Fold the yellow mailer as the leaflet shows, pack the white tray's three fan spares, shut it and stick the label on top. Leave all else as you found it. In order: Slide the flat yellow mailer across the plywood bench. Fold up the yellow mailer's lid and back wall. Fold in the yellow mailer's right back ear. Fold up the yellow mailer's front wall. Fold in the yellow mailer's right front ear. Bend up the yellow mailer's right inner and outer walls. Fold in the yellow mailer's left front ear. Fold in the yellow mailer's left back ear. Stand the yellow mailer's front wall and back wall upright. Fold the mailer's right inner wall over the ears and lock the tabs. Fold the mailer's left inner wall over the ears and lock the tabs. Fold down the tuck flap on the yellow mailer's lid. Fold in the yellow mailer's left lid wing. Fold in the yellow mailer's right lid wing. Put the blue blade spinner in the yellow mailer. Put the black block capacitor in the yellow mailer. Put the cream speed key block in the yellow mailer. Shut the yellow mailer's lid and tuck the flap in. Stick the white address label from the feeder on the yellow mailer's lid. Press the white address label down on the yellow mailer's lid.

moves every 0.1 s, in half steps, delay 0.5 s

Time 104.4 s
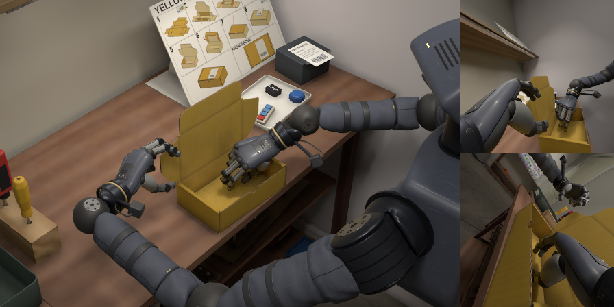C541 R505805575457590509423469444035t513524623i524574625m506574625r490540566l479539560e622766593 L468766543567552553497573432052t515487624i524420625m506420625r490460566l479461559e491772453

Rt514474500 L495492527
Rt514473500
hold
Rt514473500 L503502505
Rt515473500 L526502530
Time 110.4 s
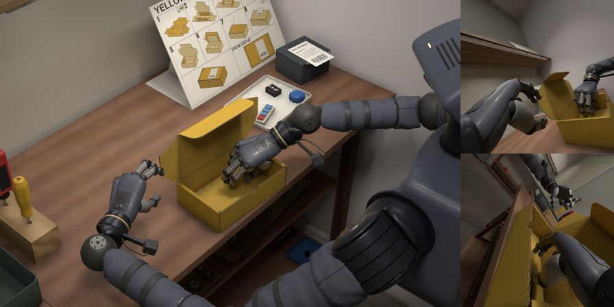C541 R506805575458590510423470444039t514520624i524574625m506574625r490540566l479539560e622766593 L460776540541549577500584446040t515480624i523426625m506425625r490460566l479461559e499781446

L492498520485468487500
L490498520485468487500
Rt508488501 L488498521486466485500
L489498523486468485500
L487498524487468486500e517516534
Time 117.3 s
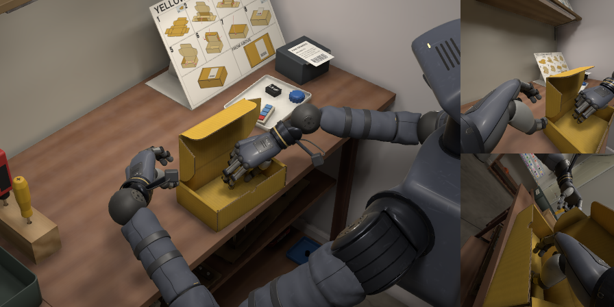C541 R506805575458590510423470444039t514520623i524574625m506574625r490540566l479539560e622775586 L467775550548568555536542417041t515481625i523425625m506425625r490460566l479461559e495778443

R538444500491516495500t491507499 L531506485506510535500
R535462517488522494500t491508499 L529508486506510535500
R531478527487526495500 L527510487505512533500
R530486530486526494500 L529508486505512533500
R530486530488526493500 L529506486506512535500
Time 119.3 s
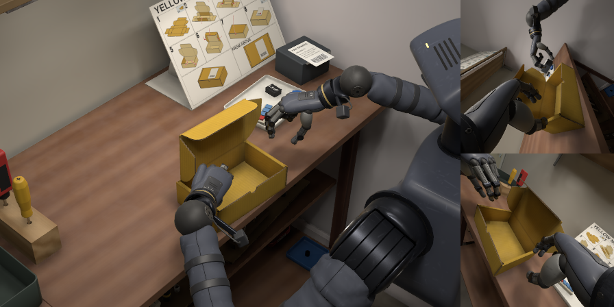C541 R532782592470595499406471518040t515519624i524574625m506574625r490540566l479539560e645769589 L492783543485578560449546427041t515481625i523425625m506425625r490460566l479461559e504784426

R496494533489532519500e484544459 L496552546493506503500
R495494531489530519500 L484556541496504500500
R494494529489530519500 L479558535499504498500
R494494529489532519500 L481560529501504497500
R495494531489532519500 L486546518
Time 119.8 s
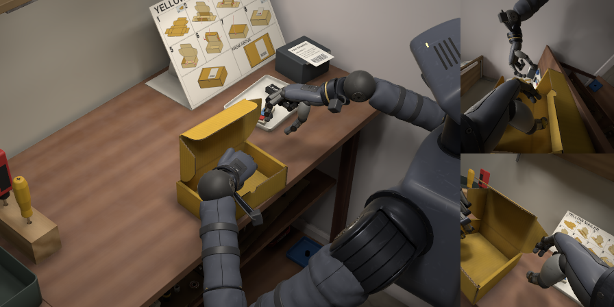C541 R530780601454589500422459546040t515519624i524574625m506574625r490540566l479539560e646776583 L503789557480583553435529430041t515481625i523425625m506425625r490460566l479461559e501784444

R487494533489530519500 L494532505
R464494540491524513500 L497536499
R444496545494518510500 L500540500t505504501
R456498532496510506500 L498538501t509507502
Lt513510503
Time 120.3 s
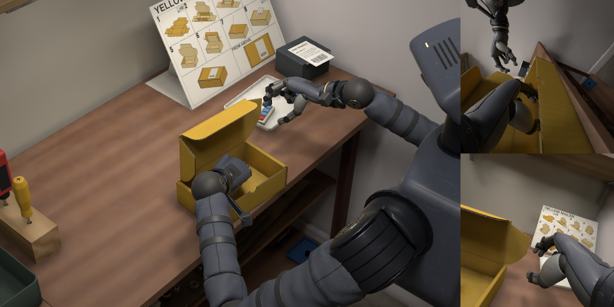C541 R528778610440579506446454571040t515519624i524574625m506574625r490540566l479539560e641787572 L500804568482584551432526432041t515481625i523425625m506425625r490460566l479461559e503784453

Lt515512504
Lt517514504
Lt520515504
R495504503 Lt522516503
R490504494499500498500 Lt524517503
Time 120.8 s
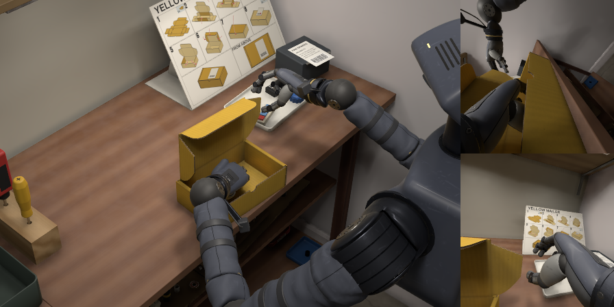C541 R520776620432572513467454583040t515519624i524574625m506574625r490540566l479539560e626792566 L499808569481583552431527432032t504472621i523425625m506425625r490460566l479461559e504785454

R482508477498500496500 Lt527518503
R484510461 Lt528518502
R496510455 Lt528519502
R502506450498498501500
R500502449498492501500 Lt528519501
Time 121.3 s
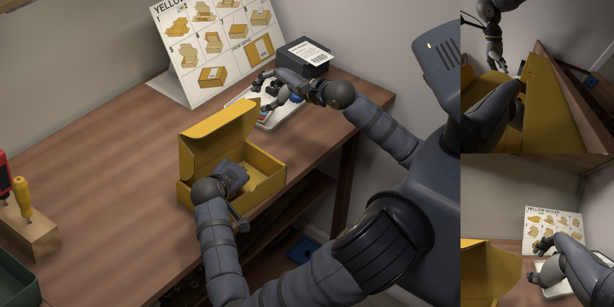C541 R520775620432572513467454583040t515519624i524574625m506574625r490540566l479539560e625792566 L499807569480583553431527433033t504474622i523425625m506425625r490460566l479461559e504785454

R491502453498482501500 Lt528520501
R486504467496472502500 Lt529520501
R482504476495466503500 Lt528521501
R478504482495462504500 Lt528522501
R475506485495462504500
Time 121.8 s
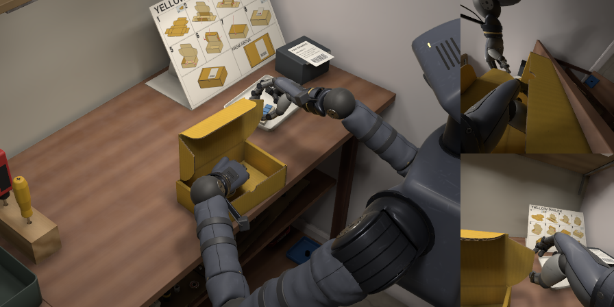C541 R519777610433573512466455583039t512520624i524574625m506574625r490540566l479539560e625795560 L499807570480582553431526433036t507476623i523425625m506425625r490460566l479461559e504784454

R474506488496462502500 Lt527522500
R471508485496462502500e514448566
R464508484495462504500
R457510485495462503500 Lt528513500
R453514485495460503500r499500501 Lt529508500
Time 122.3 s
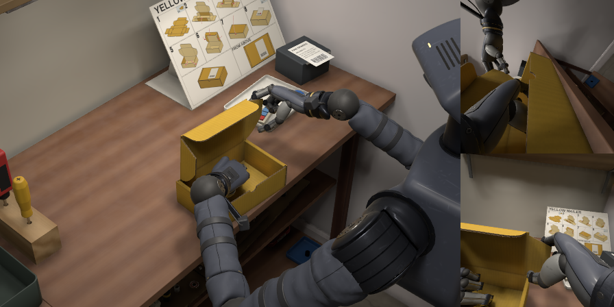C541 R516777600430572493448456573040t515519624i524575625m506574625r490540566l479539560e631791567 L499806570480582553430526433037t508477623i523425625m506425625r490460566l479461559e504784454

R447516488496464502500 Lt529502501
R441516493496474502500i500498500 Lt530495501
R437516497497482499500 Lt531490501
R438516505i500498500 Lt531485501
R452514506499494498500 Lt531481501
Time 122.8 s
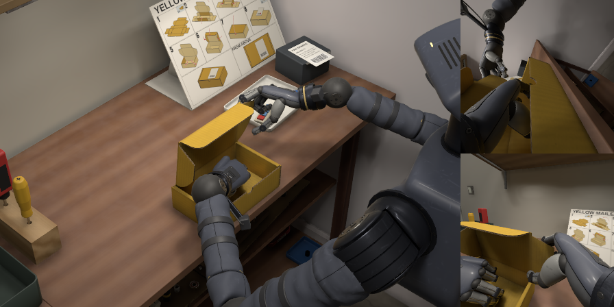C541 R510777597434569469428456554040t515519624i524575625m506574625r491540565l479539560e634778584 L499806570479583552430525433052t506493623i523425625m506425625r490460566l479461559e504784454

R470516497r500501502 Lt531478500
R506512486499498498500 Lt531475499
R556504473499500498500 Lt531473498
R591500485 Lt531472497
R598494519500500500500i500501500r500499500 L513542505t530472496
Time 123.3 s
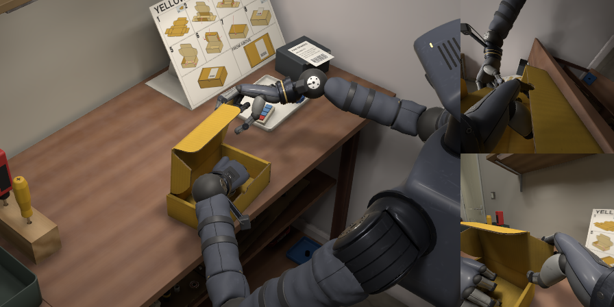C541 R498778599440566455420455540040t515519624i524574625m506574625r490540565l479539560e618773588 L498806569477583551431523431058t505498623i523425625m506425625r490460566l479461559e503784454

R588496544 Lt528481496
R570500544i500497500 Lt523495498
R544502527r500500499 Lt518507502
R519504511 Lt514518505
R501504502i500496499 L503530496t511527508
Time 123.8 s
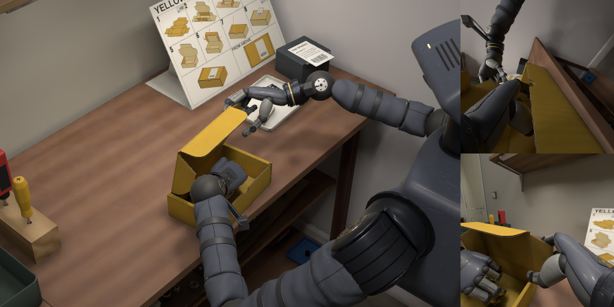C541 R507778597440567455420455540041t515519624i524576626m506574625r490541567l479539560e630774588 L497806568477583551431523431041t510481624i523425625m506425625r490460566l479461559e503784453

Lt509533509
Ri500496499 Lt507539509
Lt505544508
Ri499496499 Lt503548507
Lt501551505
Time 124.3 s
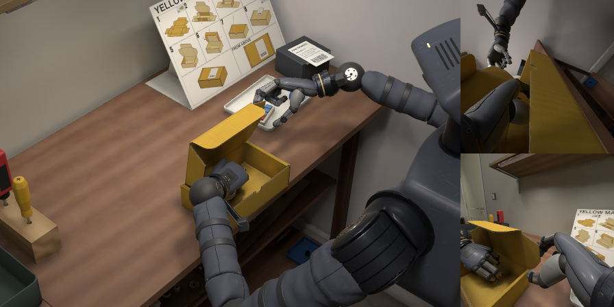C541 R524777604440567456420455540041t515519624i524576626m506574625r490540566l479539560e644771588 L499808569482583552432527432011t528452615i523425625m506425625r490460566l479461559e504784454

L490538489t500554504
Ri500497500 Lt496554503
Lt499552501
R492504502 Lt501548499
Lt504543498
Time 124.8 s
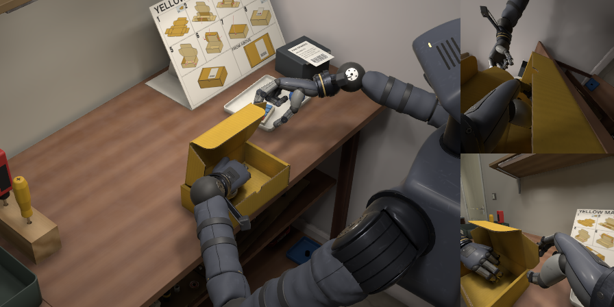C541 R524777604440567455420455540040t515519624i524575625m506574625r490540566l479539560e644771588 L500807570483583553432529433018t526458618i523425625m506425625r490460566l479461559e504784454

R495504504i500498500 L488544497t509536498
L489544496t512528498
Ri500499500 Lt515520499
Lt520512500
R495504503i500499500 Lt525507501
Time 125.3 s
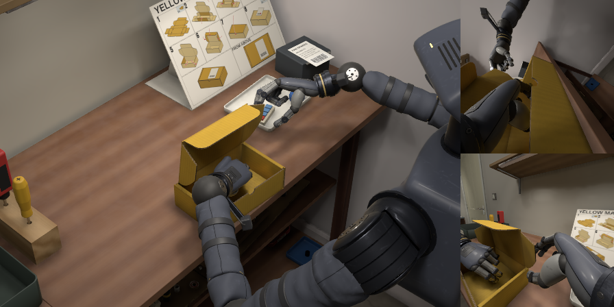C541 R524777604440567456420455540040t515519624i524573625m506574625r490540566l479539560e643771588 L501806569482583553431528433037t512478624i523425625m506425625r490460566l479461559e504784454

Ri500501500 Lt528501502
Lt528497502
Lt529494501
Lt530493501
Lt530493501
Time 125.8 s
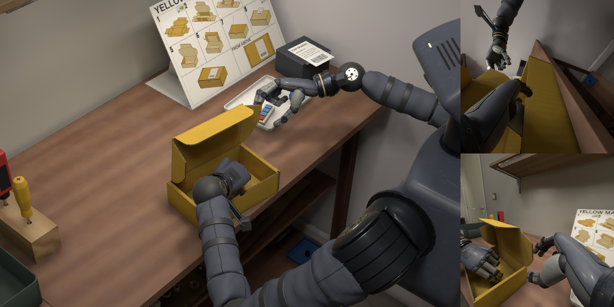C541 R524777604440567455420455540039t515519624i524573625m506574625r490540566l479539560e643771588 L500807569479583552431525432056t497496622i523425625m506425625r490460566l479461559e504784454

Lt531492501
R498504505 L512534501t531490501
Lt532488500
Lt532485500
R497504504 L511536499t533483499
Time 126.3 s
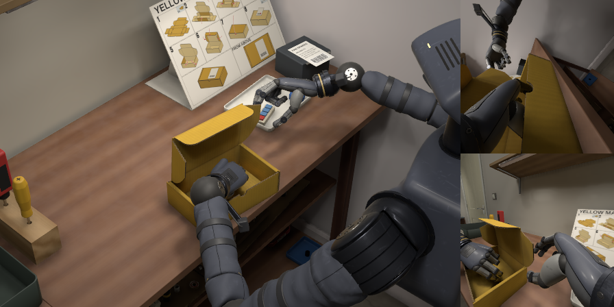C541 R523777604440567455420455540040t515519624i524574625m506574625r490540566l479539560e643771588 L498807569478583552431524432049t502490622i523425625m506425625r490460566l479461559e504784453

Lt533481499
Lt533480498
Lt530486498
Lt526495499
Lt521504501
Lt517512503
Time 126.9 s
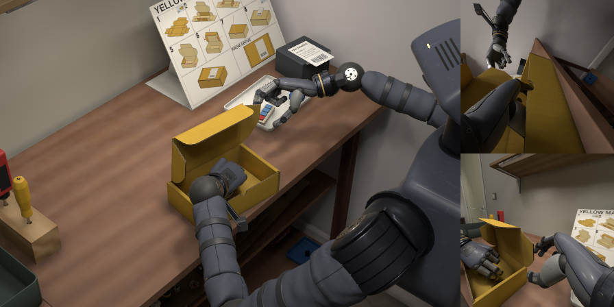C541 R523777604440567455420455540040t515519624i524574625m506574625r490540566l479539560e643771588 L497807569478583552431524432045t506485623i523425625m506425625r490460566l479461559e503784454

Lt514520505
Lt513526507
L503534496t511531507
R501504506501508497500 Lt509535507
R506504513503522496500 Lt507540507
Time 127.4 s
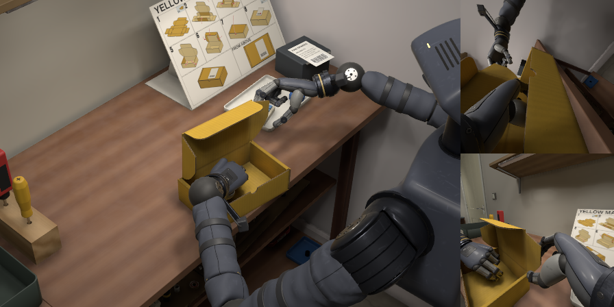C541 R523777604440567455420455540040t515519624i524574625m506574625r490540566l479539560e644772588 L498807569481583552431527432016t524456617i523425625m506425625r490460566l479461559e504784454

R512502516503534496500 Lt506543506
R514500515504538498500 Lt504546505
R513500514504538498500 Lt503548503
R509502514503538496500 Lt500550502
R508502516503540496500 Lt500549501
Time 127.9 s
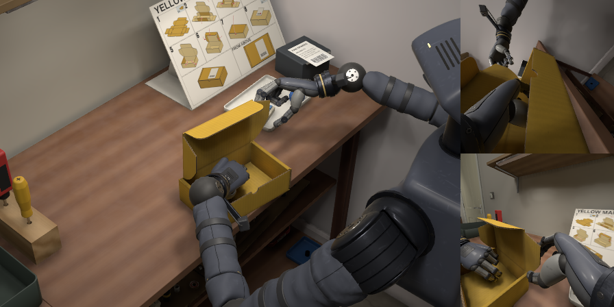C541 R524777605439568459421456543040t515519624i524574625m506574625r490540566l479539560e644771588 L499807570483583553432528433019t525459618i523425625m506425625r490460566l479461559e504784454

R507502519503542496500 Lt501549500
R502502523505542496500 Lt502545499
R492502530505540496500
R476502534503538496500 Lt512530498
R453500532503536496500 Lt516522499
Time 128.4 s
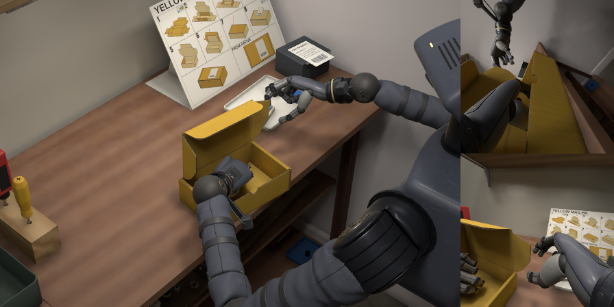C541 R529777609430570483440455566040t515519624i524574625m506574625r490540566l479539560e652773583 L502806570483583553431529433027t520468621i523425625m506425625r490460566l479461559e505785454

R446500522502528495500 Lt520514500
R463502511 Lt524507501
Lt524501501
Lt526497501
Lt527494502
